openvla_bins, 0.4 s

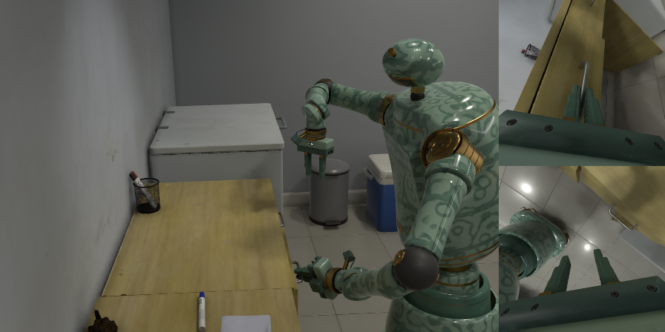R 216 23 1778, 3 94 33, -78 -19 60, 40. L 146 311 1568, -65 2 76, 40 86 32, 9. Base. Camera 1482, -3 -94 -33

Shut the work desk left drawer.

128 128 128 128 128 128 93 123 128 128 128 128 128 10 128 128 128
